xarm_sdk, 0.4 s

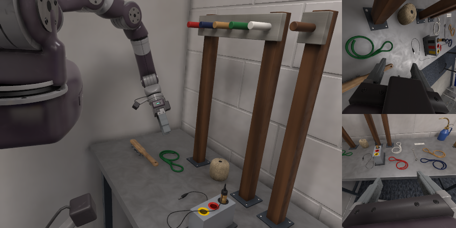R 195 -307 208, 83 14 -54, 23 -97 10, 94. L 473 276 163, 17 -54 -82, -27 -83 49, 70. Base. Camera 130 -563 546, 37 87 -32, 92 -38 5
right.set_servo_cartesian([195.1, -307.2, 208.2, 169.1, -56.9, 22.7])
right.set_gripper_position(850)
left.set_servo_cartesian([473.0, 275.6, 163.0, 149.1, -16.6, -8.6])
left.set_gripper_position(633)
base.move(0.0, 0.0, 0.0)

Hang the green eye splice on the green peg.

right.set_servo_cartesian([195.1, -307.4, 208.1, 169.1, -56.9, 22.8])
left.set_servo_cartesian([484.5, 294.2, 143.4, 158.0, -22.8, -26.6])
left.set_gripper_position(606)
